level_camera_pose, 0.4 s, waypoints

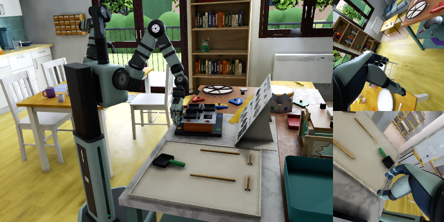R 32 545 1269, 3 100 -1, -39 0 -92, 41, tips 12 13 104, 20 66 105, 5 67 105, -9 33 56. L -444 317 2068, 0 100 0, -73 0 -68, 81, tips 13 10 103, 18 -89 104, 3 -89 105, -11 -90 102. Base. Camera 1518, -2 36 93, 100 5 0
R508636567503600499461500408041t500500500i500500500m500500500r500500500 L389579767500600500427500432081t500500500i500500500m500500500r500500500 B500500500

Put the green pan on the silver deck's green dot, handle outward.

R502646530501600499453500412042
